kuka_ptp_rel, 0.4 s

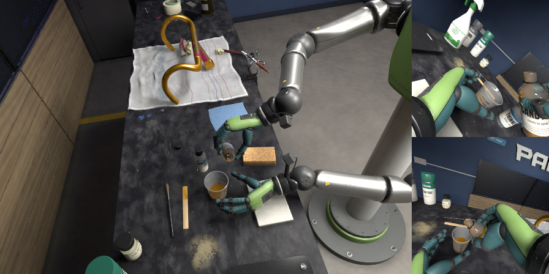R joints 80 6 -76 65 17 -70 97, 774 39 159, 50 23 -84, 82 -44 37, 36, tips 15 19 125, 21 70 125, 4 70 125, -13 70 122, -28 90 109. L joints 41 12 -33 69 -15 -26 128, 801 97 64, 70 -69 -20, -70 -71 0, 94, tips 15 7 124, 21 -102 125, 4 -101 126, -12 -100 122, -28 -100 105. Camera 924 542 825, -12 -66 -75, -95 30 -11

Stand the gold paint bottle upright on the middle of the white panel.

R: PTP_REL {A1 -5.73, A2 1.99, A3 2.29, A4 9.77, A5 -5.38, A6 1.49, A7 15.26}
R: GRIP(21.0)
L: PTP_REL {A1 -2.56, A2 12.07, A3 -0.50, A4 11.73, A5 11.20, A6 -2.81, A7 -2.78}
L: GRIP(95.4)
